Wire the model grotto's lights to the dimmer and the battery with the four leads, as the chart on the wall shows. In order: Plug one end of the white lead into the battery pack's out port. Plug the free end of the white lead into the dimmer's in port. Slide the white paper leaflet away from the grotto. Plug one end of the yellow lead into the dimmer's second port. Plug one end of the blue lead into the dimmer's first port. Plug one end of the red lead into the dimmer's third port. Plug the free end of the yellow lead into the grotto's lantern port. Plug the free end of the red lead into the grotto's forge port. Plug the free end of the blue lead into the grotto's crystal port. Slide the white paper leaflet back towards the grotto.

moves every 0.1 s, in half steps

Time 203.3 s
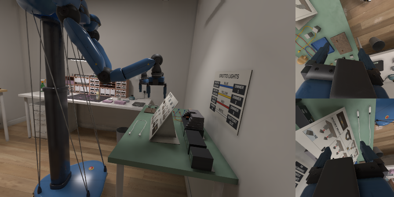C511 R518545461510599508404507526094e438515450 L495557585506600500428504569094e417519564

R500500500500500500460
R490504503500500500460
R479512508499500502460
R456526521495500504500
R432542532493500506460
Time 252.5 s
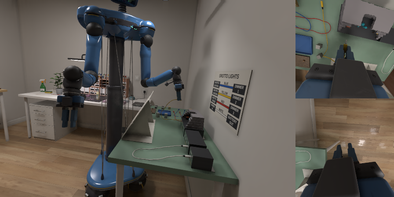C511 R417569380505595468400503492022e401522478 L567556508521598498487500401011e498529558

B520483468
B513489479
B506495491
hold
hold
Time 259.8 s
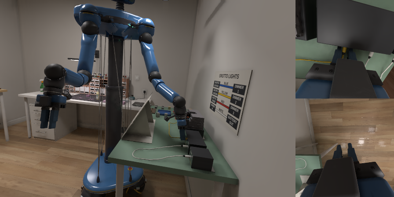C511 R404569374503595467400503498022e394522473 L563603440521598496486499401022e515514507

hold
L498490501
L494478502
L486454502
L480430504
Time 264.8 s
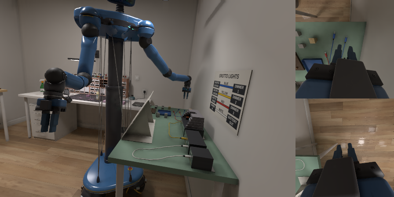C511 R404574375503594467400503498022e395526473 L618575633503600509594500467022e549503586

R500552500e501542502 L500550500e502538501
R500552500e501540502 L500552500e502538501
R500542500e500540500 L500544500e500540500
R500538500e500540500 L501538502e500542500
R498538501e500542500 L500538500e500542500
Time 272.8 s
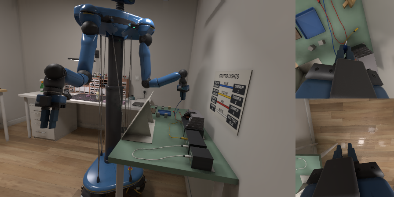C511 R404568374503595467400502498022e395522473 L583559536520595522574500433011e499529547

L456490411499534502500
L458490410497534503500
L460492412497534503500
L463496409497534505500
L465500406497534505500
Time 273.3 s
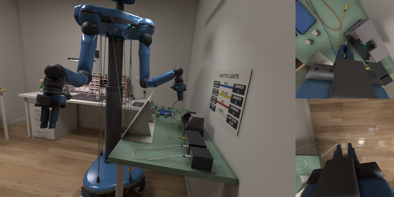C511 R404568374503595467400503498022e395522473 L571556512524596514550500413011e496529546

L467502405497534505500
L471504404497534505500
L474506401497534505500
L476510401498532507500
L478514402498532509500
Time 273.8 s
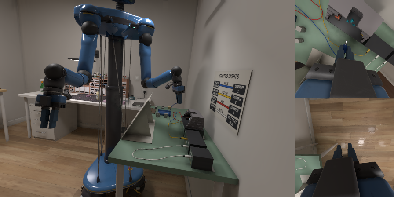C511 R404568374503595467400503498022e395522473 L563558486523597506521501402011e500528539

L481516404498532509500
L483522405497534511500
L484530409498534513500
L488546414499528511500
L488564422498520509500
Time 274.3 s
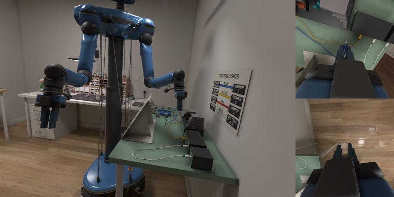C511 R404568374503595467400503498022e395522473 L559566461514599500491501400011e507525526

L492582444500512506500
L496596464
L501602481498500501500
L506602492
L512590497498500501500
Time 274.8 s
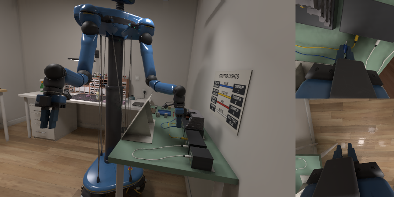C511 R404568374503595467400503498022e395522473 L558592452511599500486501401011e510522519

L512574499
L510552499498500501500
L508530500
L504512501
L502502501
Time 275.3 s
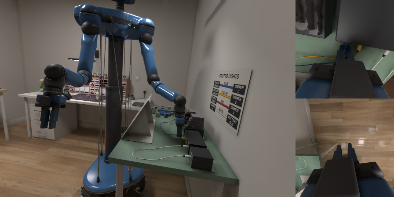C511 R404569374503595467400503498022e395522473 L560604451510599499486500401011e513520516

hold
hold
hold
L502498499
L504496501
L508496500
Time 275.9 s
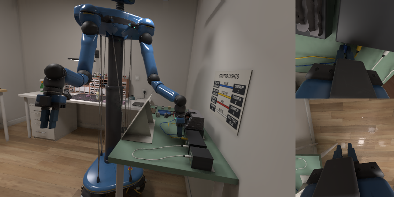C511 R404568374503595467400503498022e395522473 L560604451510599499486500401011e513520515

L508498500
L510498499
L510500499
L512500499
L512500499
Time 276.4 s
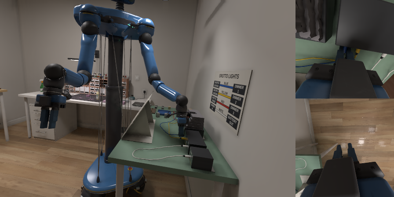C511 R403568374503595467400503498022e394522473 L563604451510600499486500401011e515518514

L514500498
L516500499
L518500499
L520500498
L520500498
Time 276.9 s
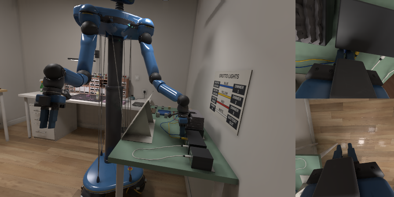C511 R403569374503595467400503498022e394522473 L565604451509600499486500401011e517517513

L520500498
L524500497
hold
hold
hold
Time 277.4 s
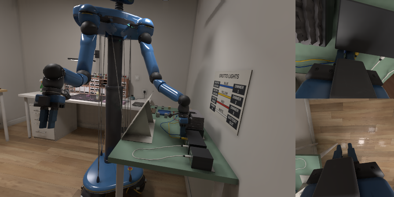C511 R403569374503594467400503498022e394522473 L565604451508600499486500401011e518516512

L508500500
L496500501
hold
L497498503
hold
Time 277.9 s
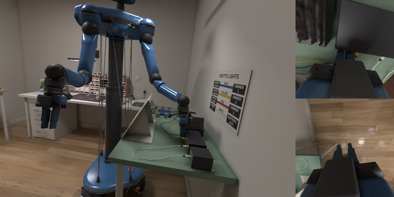C511 R404568374503595467400502498022e395522473 L565604450510600498486500401011e516518513

hold
L498498501500500500500 B500500500
hold
hold
hold
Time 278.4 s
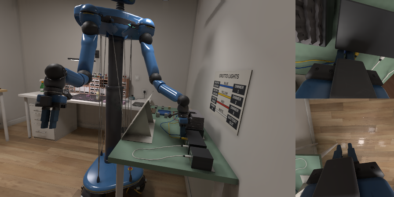C511 R404568374503595467400503498022e395522473 L565604450510600498486500401011e516518513

hold
hold
hold
hold
L498498501500500500514
L498498501500500500511
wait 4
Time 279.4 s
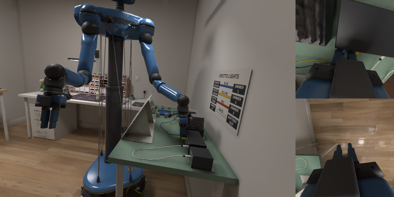C511 R404568374503595467400503498022e395522473 L565603450510599498486500401022e516518513

hold
L500494500
L497482503
L492460502
L490434501
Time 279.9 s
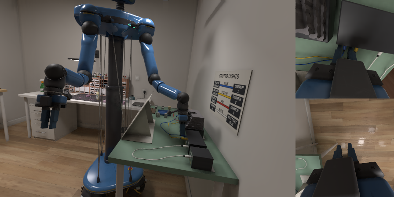C511 R404569374503595467400502498022e395522473 L564597451510599498486500401022e515519515

L484410502501498498500
L477392507
L477388521501498496500
L485392544500496492500
L494406568499490490500
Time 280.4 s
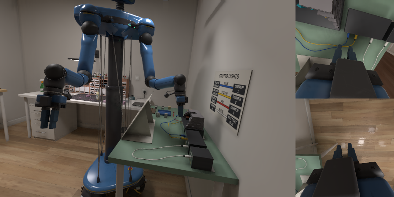C511 R404569374503595468400503498022e395522473 L559571456514599498488500401022e508524524

L505420590499486488500
L513440604501480489500
L517458610502476491500
L519474611502472491500
L521486610502468491500
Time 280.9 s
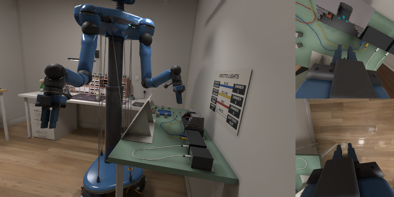C511 R404568374503595467400503498022e395522473 L563556486525597502510499401022e500528539

L522494612504464493500
L522500612503462495500
L522504614503464495500
L522508614503466495500
L520512613503466497500
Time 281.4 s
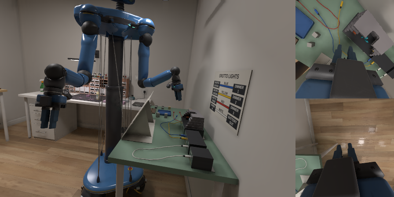C511 R404568374503595467400503498022e395522473 L568556513527596511539499408022e492530550

L520514615503466497500
L522516612503464497500
L520520613503464497500
L519524611503464497500
L519528611503464497500
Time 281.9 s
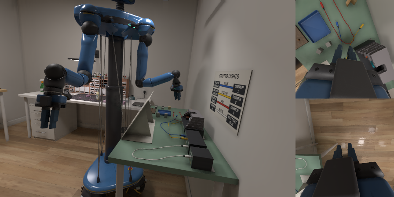C511 R404568374503595467400503498022e395522473 L574562547523595522570500428022e486529552

L517532610502464499500
L516536608502464499500
L516544606504466499500
L516550606502468499500
L513558602502470499500
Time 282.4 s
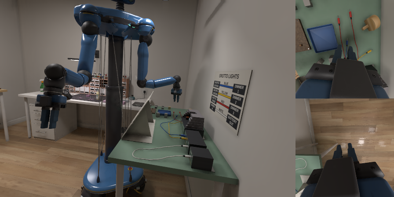C511 R404568374503595467400503498022e395522473 L578573576515595528589500454022e490530550

L510566599502470499500
L508574593501472498500
L507578590501476498500
L505574582502480499500
L505566567502484499500
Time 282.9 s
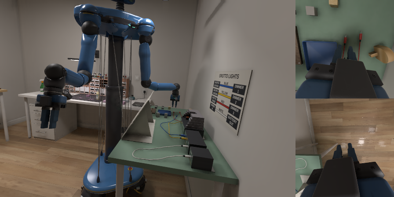C511 R404568374503595467400503498022e395522473 L579591597509595531596500473022e499529553

L504550549500488500500
L501532533500492500500
L501516516
hold
hold
hold
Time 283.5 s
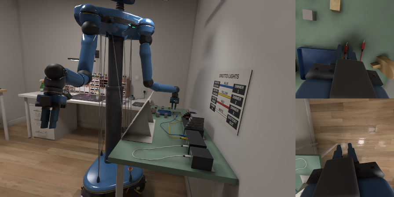C511 R404568374503595467400503498022e395522473 L580599605507595532598500479022e504528556

hold
L502502499
L505504495500498500500
L507514490
L507524490
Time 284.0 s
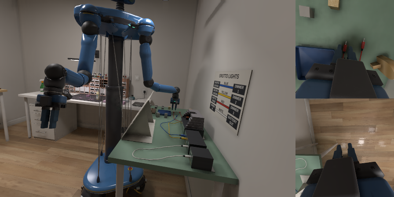C511 R404568374503595467400503498022e395522473 L581602603506595532598500480022e504528556

L504532493
L503538495
L502530499
L501518502500500500478
L498508501
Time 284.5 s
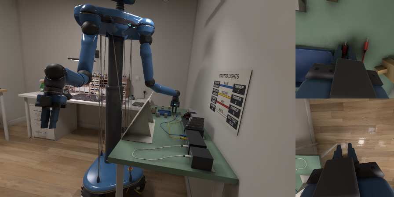C511 R404568374503595467400503498022e395522473 L581609603506595532598500480022e507528557

hold
hold
L500500500
hold
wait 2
L501490498
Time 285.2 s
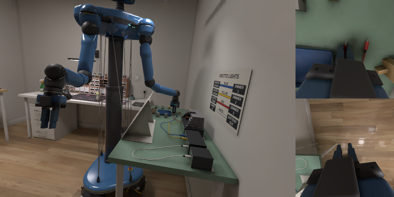C511 R404568374503595467400503498022e395522473 L581609603506595532598500480011e507528557

L501476496
L501456487
L502436477
L504420462500506500500
L506414446500512500500
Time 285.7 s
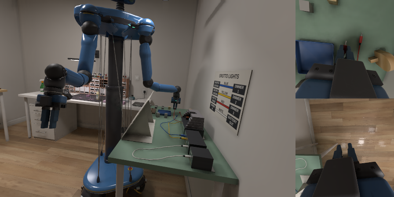C511 R404568374503594467400502498022e395522473 L582595597507594532598500478011e502529554

L504416434498516501500
L504422426496520501500
L504428418499520502500
L502434412499520502500
L498442407498520501500
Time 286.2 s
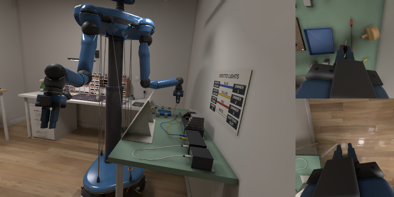C511 R404568374503595467400502498022e395522473 L583574576512595529592500462011e497529551

L495448404498520501500
L494454400498522501500
L492460398497522503500
L489466397497522503500
L487472396498520501500
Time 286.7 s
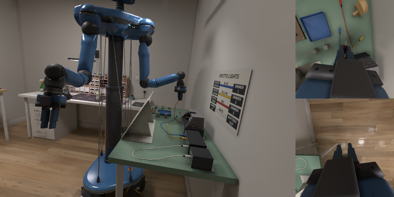C511 R404568374503595467400503498022e395522473 L581563552517595526584500446011e496529549

L484478394498520501500
L479482391498520501500
L475488391498516501500
L471496392498514501500
L467502393499512502500
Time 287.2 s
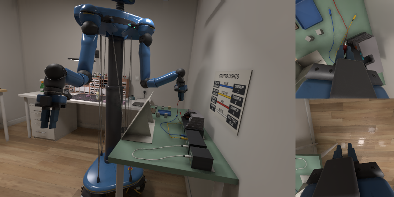C511 R404568374503595467400502498022e395522473 L576558523521595522574500432011e498529546

L467504391501512502500
L465508391500512500500
L465512391498512501500
L467514393498514501500
L469512392498516501500
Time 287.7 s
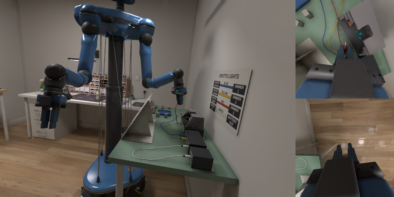C511 R404568374503595467400502498022e395522473 L566560491523595520564500423011e502528537

L474512393498522501500
L479512396498530501500
L481514397498536501500
L484516401500540500500
L485522404500542500500
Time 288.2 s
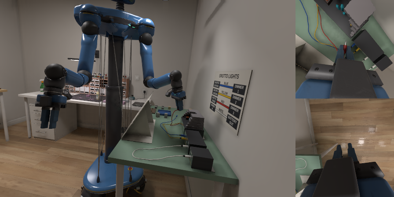C511 R404568374503595467400502498022e395522473 L560564463528595513540501408011e505524524

L486528406499544498500
L485540411499544498500
L483550418498544499500
L483562426498544499500
L486574437498542499500
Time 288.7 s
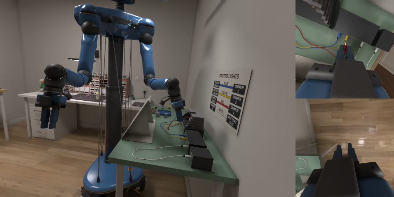C511 R404568374503595467400503498022e395522473 L555576440532595501501501400011e506520513

L492588450498528499500
L497596461498514501500
L507590475
L516574485
L517550493
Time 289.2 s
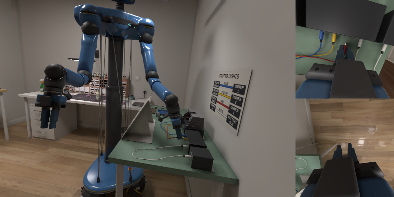C511 R404568374503595467400503498022e395522473 L556598431532595496487501401011e510513502

L514528498
L507512502
L502502501499500498500
hold
hold
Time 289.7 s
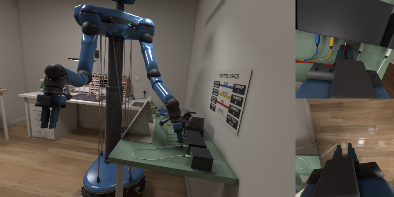C511 R404568374503595467400503498022e395522473 L558603431533594496487500401011e512510498

hold
L500498500
L502496499
L504496499
L508496500
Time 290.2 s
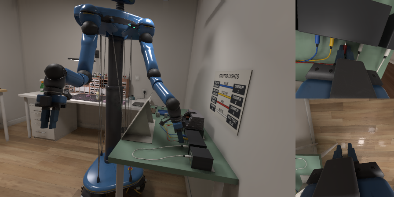C511 R404568374503595467400503498022e395522473 L559603430533594496487500401011e512510498

L510498499
L510500499
L512500499
L512500499500500500500
L513500501
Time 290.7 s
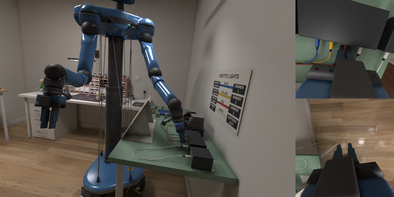C511 R404568374503595467400503498022e395522473 L561603430532595496487500401011e514508496

L515500500
L516500499
L518500499
L522500498
L522500498
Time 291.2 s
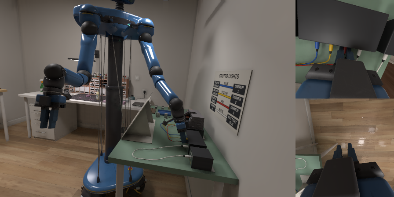C511 R403568374503594467400503498022e395522473 L562603430531595496486500401011e516505494

L520500498
hold
hold
L508500500
L496500501
